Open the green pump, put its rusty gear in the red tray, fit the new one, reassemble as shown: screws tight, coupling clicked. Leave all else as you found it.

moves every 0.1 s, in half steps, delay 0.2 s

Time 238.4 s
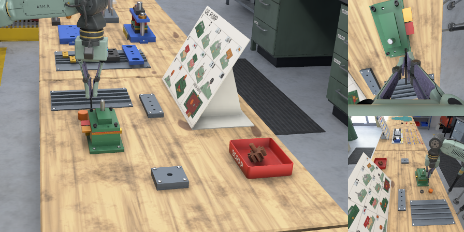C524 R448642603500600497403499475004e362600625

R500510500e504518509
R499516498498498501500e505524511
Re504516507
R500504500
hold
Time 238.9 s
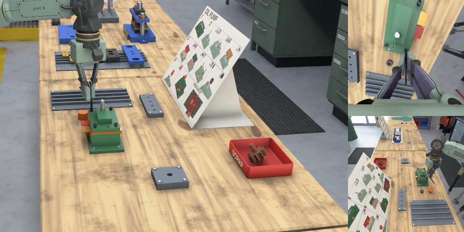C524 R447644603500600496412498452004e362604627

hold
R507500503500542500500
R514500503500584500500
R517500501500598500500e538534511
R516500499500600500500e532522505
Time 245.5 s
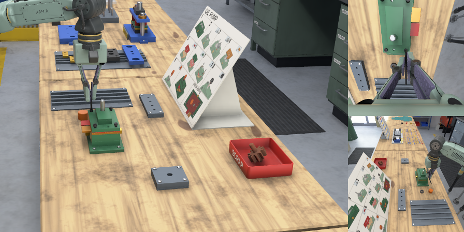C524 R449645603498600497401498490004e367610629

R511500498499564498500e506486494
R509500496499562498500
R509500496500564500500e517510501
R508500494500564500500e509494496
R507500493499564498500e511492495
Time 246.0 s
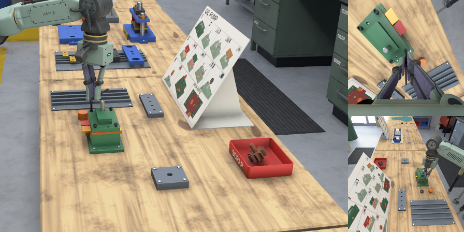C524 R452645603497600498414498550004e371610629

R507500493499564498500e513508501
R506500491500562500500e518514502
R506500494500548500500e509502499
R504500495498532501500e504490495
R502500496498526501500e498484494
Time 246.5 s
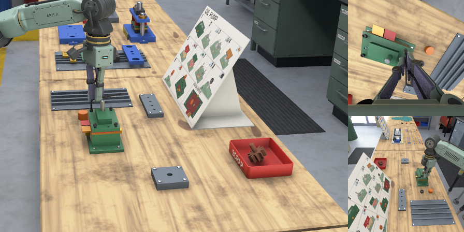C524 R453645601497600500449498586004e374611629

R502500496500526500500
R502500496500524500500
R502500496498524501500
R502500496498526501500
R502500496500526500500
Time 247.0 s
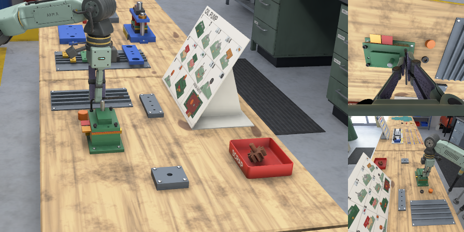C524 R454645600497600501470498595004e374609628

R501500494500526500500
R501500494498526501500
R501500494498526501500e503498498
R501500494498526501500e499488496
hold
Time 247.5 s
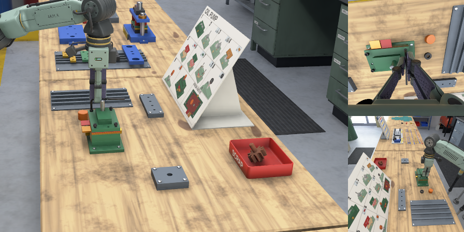C524 R454644599497600501490498599004e375610628

R501500497500510500500
hold
hold
R500500500498494501500
R501500502498478501500
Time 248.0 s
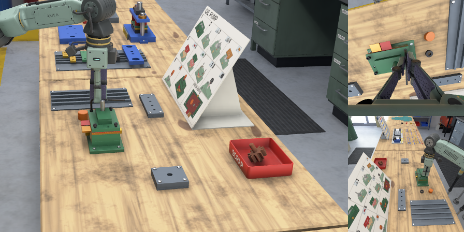C524 R454644599497600502497498600005e374609628

R501492504500466500500
R500480507500458500500e492474491
R499466506499462498500e491466487
R502458499500462500500
R517454482502440499500
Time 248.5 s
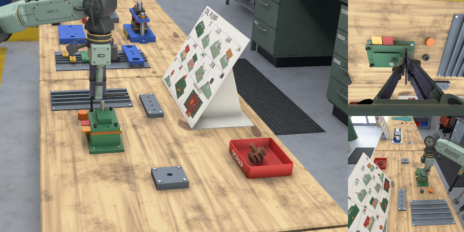C524 R454642600497600500471499596004e374606627

R531458463502414499500e529458471
R541474446500404500500e546476475
R548494435499400498500e557494481
R545516434499400498500e557512488
R537530440499400498500e550524496
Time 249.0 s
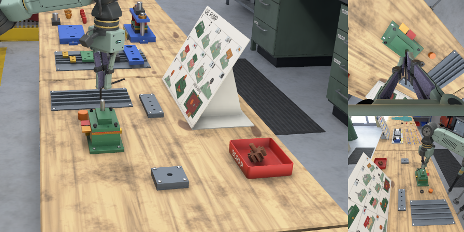C524 R463632589498600499411499546004e383596620

R519538461499416498500e528526503
R505536482498436501500
R498526494497462499500
R499518498
R500516500
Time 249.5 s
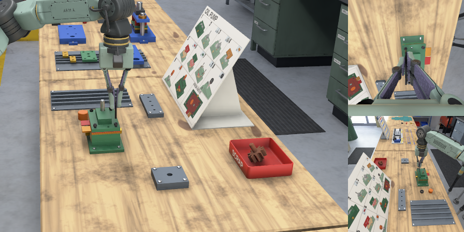C524 R468640580499600497402498480004e389600620

R498518501
hold
R500504500
hold
hold
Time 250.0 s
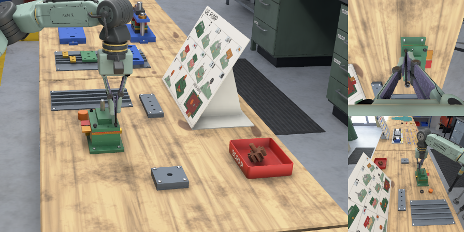C524 R468644580500600496402499478004e388602621

R509502499501548502500
R516500499501596502500e538532499
R519502497500614500500e539534498
R517502493499616498500e537534497
R514502488499616498500e530520494
R512502485500616500500e521504491
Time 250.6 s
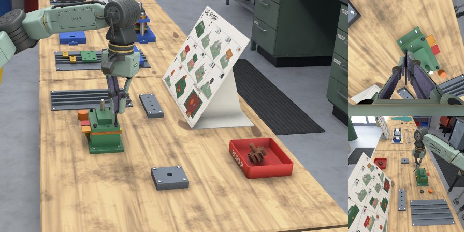C524 R471644580497600498416498554004e397609620

R508502483500614500500e519506492
R505502482500614500500e507494493
R501502483500614500500e507500496
R498502482500616500500e503500498
R493502483498614501500e500500500
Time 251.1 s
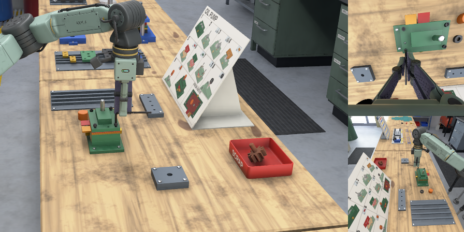C524 R473644575497600503510498599004e401609618

R490502485498616501500e498504504
R488502489498612501500e490502507
R484500491498614501500e491508508
R482500495500616500500e485502510
R482500498500614500500e485504510
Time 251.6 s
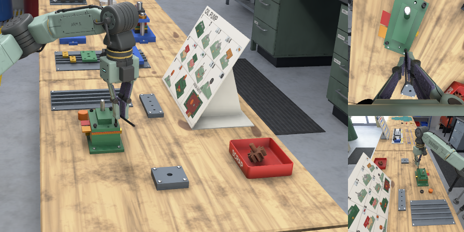C524 R470644571501600504593498537004e400610619

R482500502498614501500e481500511
R483500507499616503500e481502511
R485500510501614502500e481502511
R487500513501614502500e479498509
R491500516501616502500e482504509
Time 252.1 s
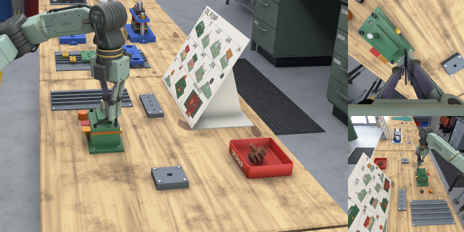C524 R466644572503600501583498444004e396611622

R494500516500612500500e484502508
R498500518500614500500e491510508
R501498516502600499500e504522507
R501490502503518501500e503498498
R499484488502432499500e491462489
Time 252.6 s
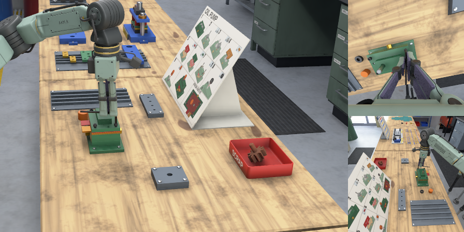C524 R464644576502600497483498401004e392614625

R501486483502394499500e486450486
R503496483500388500500e494462484
R509500484500384500500e498462482
R513500487499386498500e499460481
R515500490499386498500e512480485
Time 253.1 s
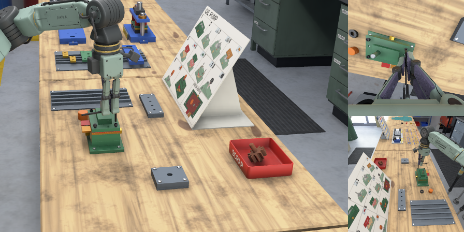C524 R465642573503600501565499424004e391603620

R517500493500382500500e525506491
R519500497500380500500e525506491
R517500501500384500500e519498489
R517498503500382500500e514492488
R516500509502384499500e512498492
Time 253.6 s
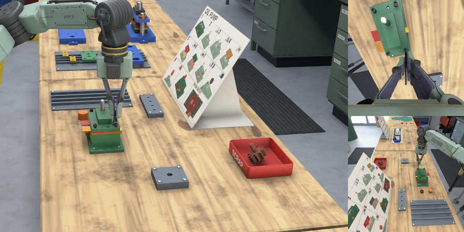C524 R470641571500600503597499525004e396601617

R513500513502382499500e508498494
R510500515499382498500e506502498
R508500516499382498500
R505500518500382500500e497502502
R498500518500382500500e492502506
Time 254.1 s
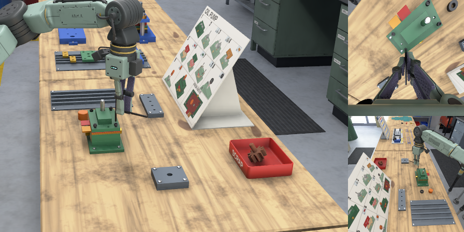C524 R473641574498600502532498595004e398600616

R495500518500382500500e488504508
R491500516500382500500e484500508
R487500513500384500500e481500511
R486500512500382500500e478498510
R484500508500382500500e480508513
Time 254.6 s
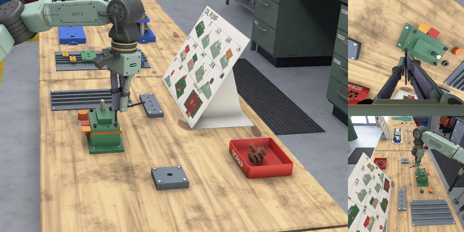C524 R472641579497600499422498562004e394600618

R482500502500384500500e478500510
R483500499500386500500e473488506
R487500499498422501500e484496506
R494502499498462501500e496510508
R499510498500486500500
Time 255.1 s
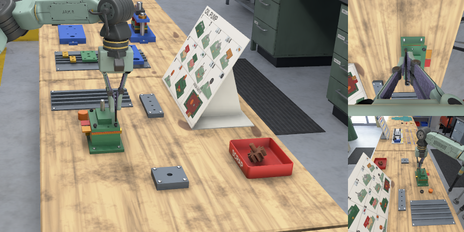C524 R467641580499600497404499471004e388600620

R500516500
R500512500
hold
hold
R508500502500546500500
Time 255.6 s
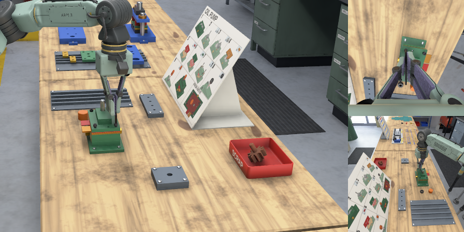C524 R467644580500600496408498461004e388602621

R516500502500592500500
R519500499500608500500e538536499
R517500496500610500500e534530497
R516500492500612500500e530522494
R515500490499608498500e521502491
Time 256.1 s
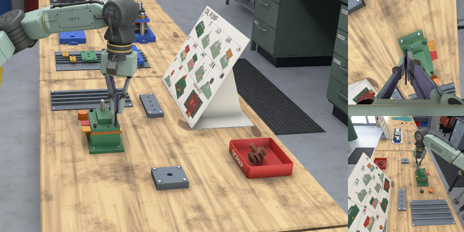C524 R470644580497600498407498536004e396609621

R511500488499608498500e514502493
R509500484499610498500e511494491
R505500482500610500500e512498492
R502500482500608500500e512508497
R498500482499610498500e505498497
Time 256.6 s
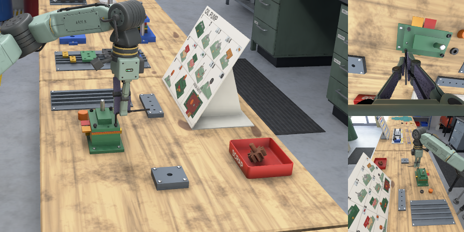C524 R473644577496600501473498596004e400609619

R494500484497608499500e502500499
R493500486498610501500e496496501
R489500488500610500500e497502502
R486500490500610500500e490500507
R486500493500610500500e488502508
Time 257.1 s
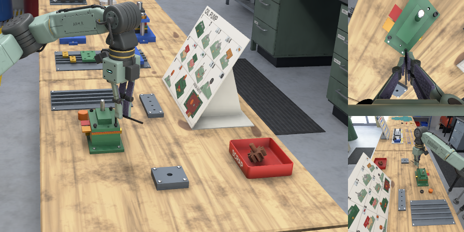C524 R472644572500600504577498564004e401609619

R483500497498610501500e489508509
R483500499498608501500e485504510
R483500504500610500500e483506511
R484500506501610502500e481502511
R487500509501610502500e485506510
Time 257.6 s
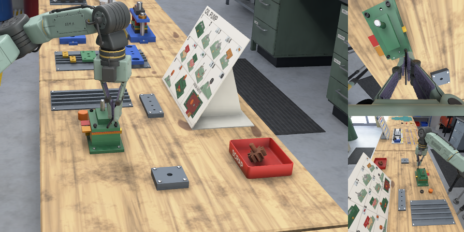C524 R467644571503600502594498467004e396611621

R489500512500608500500e482504509
R491500516500608500500e479500509
R494500516500612500500e486504507
R499500517501610502500e497514507
R501498516503594501500e497500502
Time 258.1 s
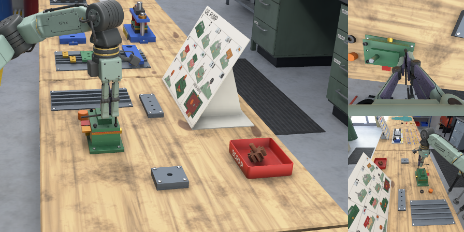C524 R464644574504600499529498404004e392612624

R501492502502516499500e488474496
R499484488502428499500e489464491
R502486482502390499500e490456485
R505496482500386500500e491452482
R509500484500386500500e498464482
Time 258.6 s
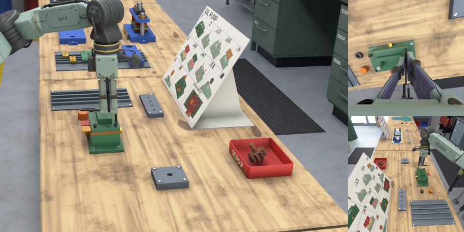C524 R465642574503600500529499404004e390606622

R511500488499384498500e513488487
R515500490499382498500e522502490
R517500493500380500500e525502491
R518500498500380500500e520492487
R519500499500384500500e519500489
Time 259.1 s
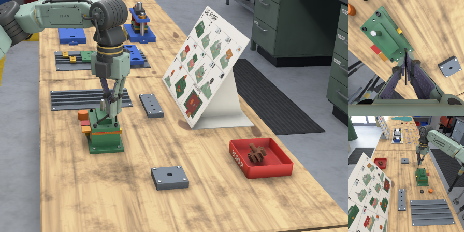C524 R467642571503600502596498471004e392601619

R518500505500382500500e515496490
R516502509500384500500e513500494
R513498513501382497500e506494494
R510500515500384500500e506502498
R507500517500382500500e499498498
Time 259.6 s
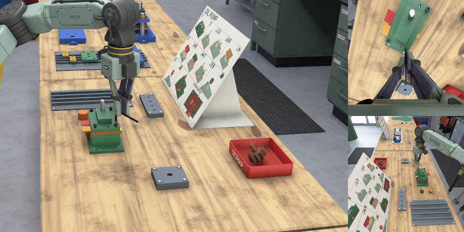C524 R473642573499600503560498580004e397600616

R504500517500384500500e498504504
R498498518500384500500e491498504
R495500518500382500500e488504508
R491500516500384500500e484500508
R488500515500380500500e482504512
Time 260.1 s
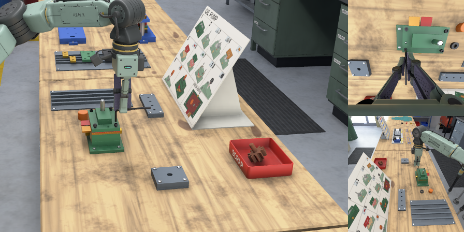C524 R473642578496600500454498589004e396601617

R485500510500382500500e478498510
R483500507500380500500e474492508
R482500502500382500500e476500511
R483500499500390500500e477496508
R487502499500426500500e483494504
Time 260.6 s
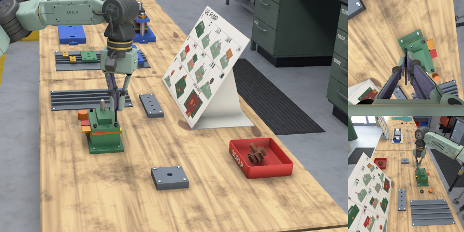C524 R469642580499600497400499497004e390600619

R494502499500462500500e495504503
R500510500e506520508
R500516500e508522509
R500510500500500500500e504514507
R500504500
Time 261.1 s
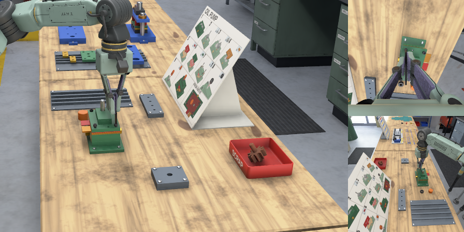C524 R467644580500600496407498462004e388603621

hold
hold
R508500502500546500500
R516500502500592500500
R517500501500606500500e537532497
R517500496500610500500e534528494
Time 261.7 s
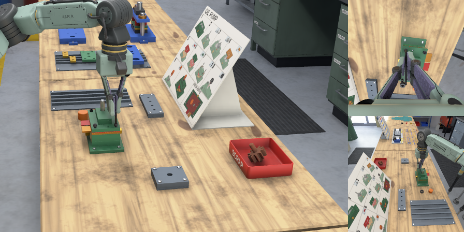C524 R468644580499600497401498484004e392607622

R516500492500610500500e522504490
R515500490500610500500e519498489
R511500488499608498500e516498492
R509500484499610498500e512498492
R505500482499608498500e513504494
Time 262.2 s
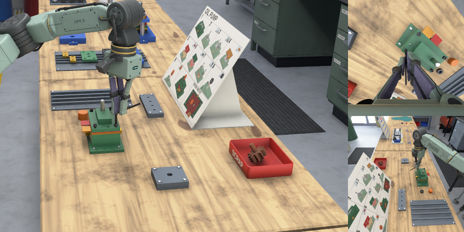C524 R472644579496600500437498578004e399610620

R502500482499610498500e508498494
R498500482500610500500e505500497
R496500483500610500500e501496497
R493500486498608501500e498498501
R489500488498610501500e499510506
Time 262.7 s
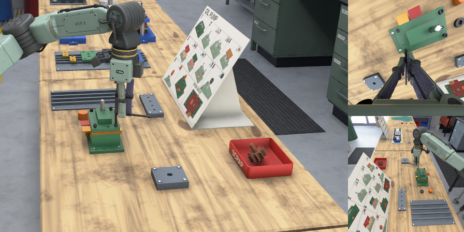C524 R473644574498600503525498597004e401610618

R486500490498610501500e490502507
R486500493500608500500e488504508
R483500497500610500500e482498509
R483500499498608501500e485504510
R483500504498610501500e481500511
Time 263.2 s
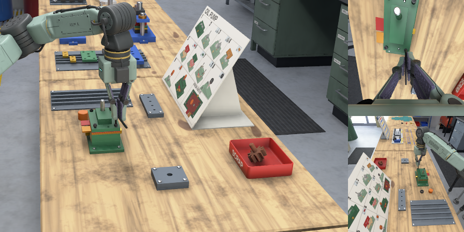C524 R470644571502600504598498518004e398610620

R483500507501612502500e483506511
R485500510501610502500e481502511
R489500512501608502500e482502509
R493500514501608502500e483498507
R494500516500610500500e488508508
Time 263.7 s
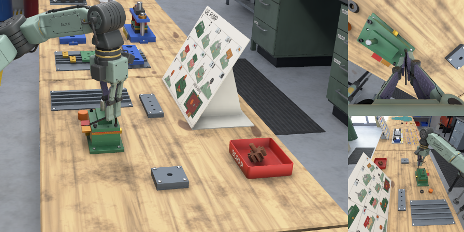C524 R466644572504600501572498431004e394611623

R498500518500610500500e490506507
R501498516500594500500e498508504
R501492502503516501500e498488497
R499484488503432501500e489460488
R501486483502394499500e491458487
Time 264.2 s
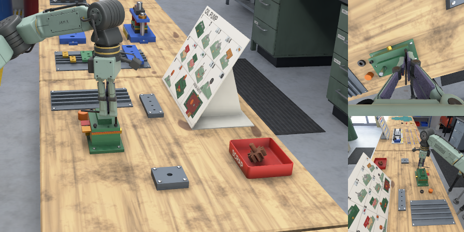C524 R464644577502600497482498402004e391612624

R505496482499388498500e496466486
R509500484499386498500e495458482
R511500488500384500500e505470482
R515498490500382500500e521496488
R517500493500384500500e524500489
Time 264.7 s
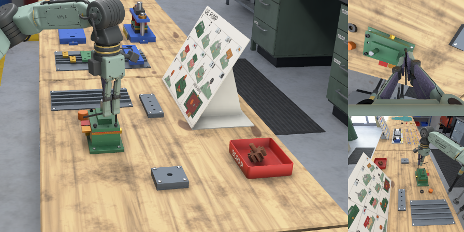C524 R466642572503600501573499432004e390601619

R518500498500382500500e522502490
R519500499500382500500e519498489
R518502505500382500500e519502492
R517500508502382499500e512496492
R512500511502382499500e508500494
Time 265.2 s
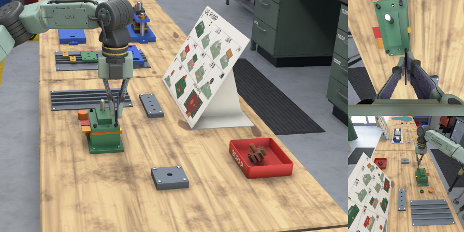C524 R470642571500600503594499534004e397601617

R509500513500380500500
R507500517499384498500e498500501
R505498518501382497500e494496502
R499500517500382500500e494504506
R495500518500384500500e490504507
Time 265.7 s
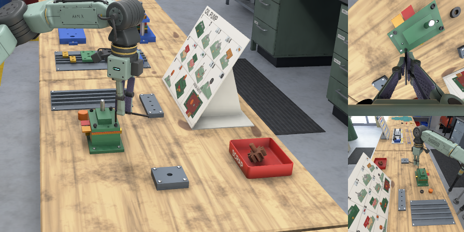C524 R473642575497600502509498600004e397600616

R492500517500382500500e488508511
R488500515500382500500e479498509
R485500510500384500500e479500512
R483500507500382500500e476498511
R483500504500382500500e475496509
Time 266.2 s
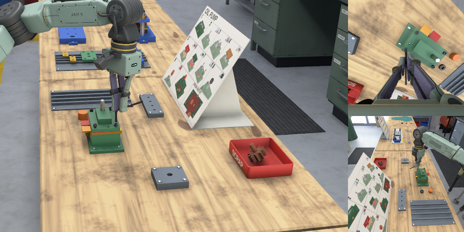C524 R472642579497600499421498562004e394601618

R483500499500390500500e477498508
R487500499500422500500e484498506
R494502499498460501500e489496502
R499510498498486501500
R500516500
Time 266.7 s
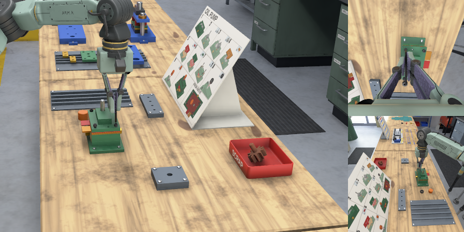C524 R467642580500600497406498465004e388600620

R500512500
R500504500
hold
hold
R507500500500546500500
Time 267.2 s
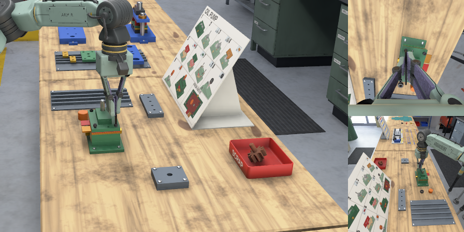C524 R467644580499600496408498462004e387601620

R516500502500592500500
R519500499500610500500e537538502
R517500496499610498500e534530497
R516500492499610498500e534530497
R515500490500610500500e526512492
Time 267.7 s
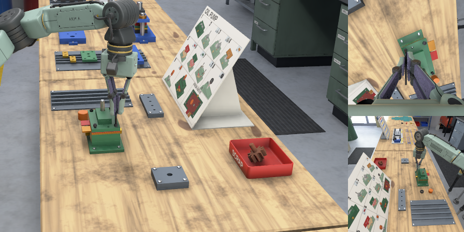C524 R470644580497600498407498536004e395608621

R511500488500608500500e518500491
R509500484499610498500e517508493
R504500485499608498500e510498493
R502500484499608498500e507498496
R498500482500608500500e504494495
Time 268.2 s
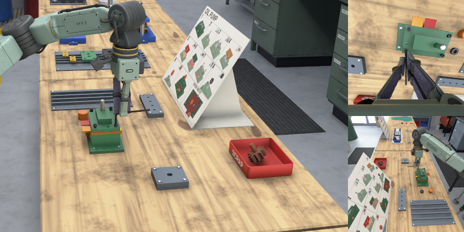C524 R473644576497600501483498599004e401610619

R496500483500610500500e501494497
R492500484500612500500e504510502
R489500488498608501500e495502503
R486500490498610501500e492502506
R484500494500610500500e487502509
